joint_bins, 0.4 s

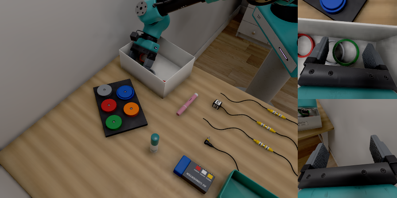R joints -22 20 132 34 -39 113, 555 -139 273, 90 14 -42, 33 -85 42, 94. L joints -7 67 59 103 -57 85, 825 182 46, 43 56 -71, 63 -75 -21, 78. Camera 860 807 677, -8 -58 -81, -99 10 3

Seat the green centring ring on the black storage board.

128 128 128 128 128 128 255 129 130 127 127 129 130 211
